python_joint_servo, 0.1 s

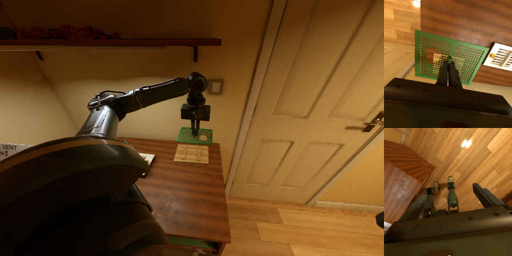R joints 111 45 -89 114 -70 98 -110, 385 -163 387, 0 0 -100, 0 -100 0, 110. L joints 82 71 -70 106 90 -103 -109, 421 369 308, 0 1 -100, -59 81 1, 5. Torso joints 467. Base. Head 45 34. Camera 93 62 634, 59 59 -56, 71 -71 0
right.servo_j([1.942, 0.790, -1.560, 1.990, -1.218, 1.711, -1.912])
right.gripper.move(0.110)
left.servo_j([1.428, 1.245, -1.225, 1.851, 1.577, -1.789, -1.911])
left.gripper.move(0.005)
torso.move(0.467)
base.move(0.000, 0.000, 0.000)
head.move(0.784, 0.595)

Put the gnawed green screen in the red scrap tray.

right.servo_j([1.943, 0.787, -1.559, 1.990, -1.217, 1.711, -1.910])
left.servo_j([1.428, 1.247, -1.225, 1.851, 1.578, -1.788, -1.913])
left.gripper.move(0.000)
base.move(-0.010, 0.012, -0.002)
